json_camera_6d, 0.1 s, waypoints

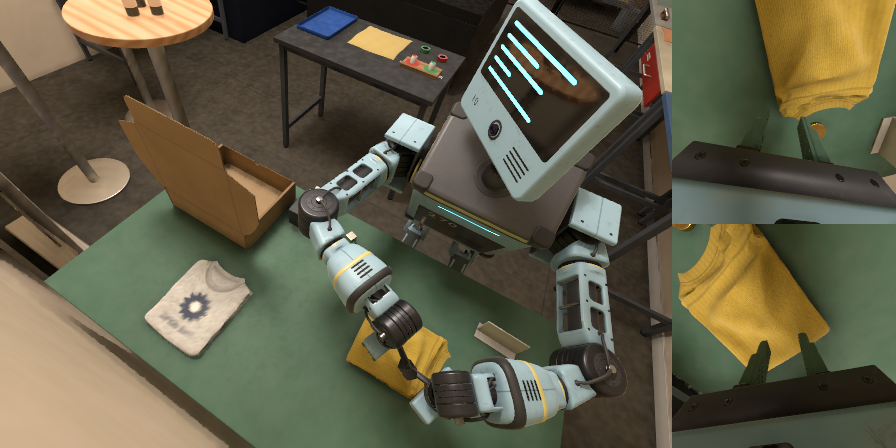R 115 303 790, -3 52 85, -82 47 -32, 40. L 207 403 739, -1 49 87, 79 -53 31, 41. Base. Camera 900, 10 -58 -81
{"right": {"position": [0.115, 0.303, 0.790], "rotation": [0.570, 0.709, -0.415, -0.821, 0.473, -0.320], "gripper": 0.040}, "left": {"position": [0.207, 0.403, 0.739], "rotation": [-0.617, -0.690, 0.378, 0.787, -0.533, 0.311], "gripper": 0.041}, "base": [0.000, 0.000, 0.000]}

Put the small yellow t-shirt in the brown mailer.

{"right": {"position": [0.099, 0.315, 0.789], "rotation": [0.688, 0.635, -0.352, -0.726, 0.585, -0.362], "gripper": 0.040}, "left": {"position": [0.205, 0.403, 0.746], "rotation": [-0.716, -0.619, 0.321, 0.698, -0.629, 0.344], "gripper": 0.041}, "base": [0.000, 0.000, 0.000]}
